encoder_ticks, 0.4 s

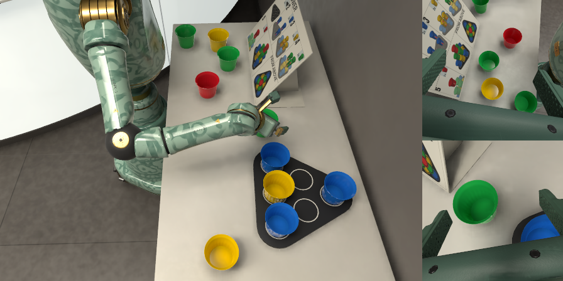R joints 4 60 -2 102 -110 65 -56, 472 -379 157, 54 49 -68, 67 -74 0, 110. L joints 71 63 -35 112 -88 103 -74, 389 213 444, 4 -76 -65, -99 5 -11, 110. Torso joints 426. Base. Camera 249 -931 899, 4 55 -83, 100 -9 -1
2090,2734,2027,3208,799,2782,1413,110,2851,2768,1655,3318,1048,3225,1200,110,426,0,0,2048

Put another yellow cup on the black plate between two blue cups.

2179,2679,1907,3342,658,2808,1562,110,2849,2769,1655,3318,1049,3224,1200,110,427,0,0,2048
